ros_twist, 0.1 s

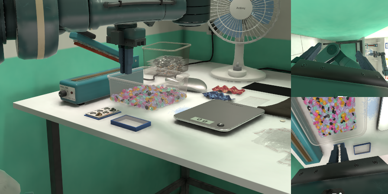R 342 -482 867, 0 1 -100, -87 -50 0, 8. L 79 343 513, 80 -57 -18, -8 -41 91, 110. Base. Camera -788 -144 1125, 91 -32 -28, -33 -94 0

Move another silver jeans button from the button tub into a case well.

right_twist: {linear: {x: 0.224, y: -0.152, z: 0.001}, angular: {x: 0.00, y: 0.00, z: 0.00}}
right_gripper: {position: 0.009}
left_twist: {linear: {x: 0.000, y: 0.000, z: 0.000}, angular: {x: 0.00, y: 0.00, z: 0.00}}
left_gripper: {position: 0.110}
cmd_vel: {linear: {x: 0.000, y: 0.000}, angular: {z: 0.00}}
